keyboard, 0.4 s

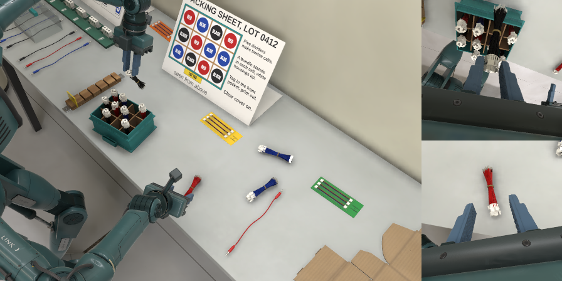R -85 1046 640, 32 71 63, 89 -1 -45, 51. L -241 905 988, -18 95 -27, 83 0 -56, 24. Base. Camera 1132, 0 78 62, 100 0 0

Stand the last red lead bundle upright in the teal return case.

R> f53 w7 x13 L> a4 f15 s14 k12 j8 x10
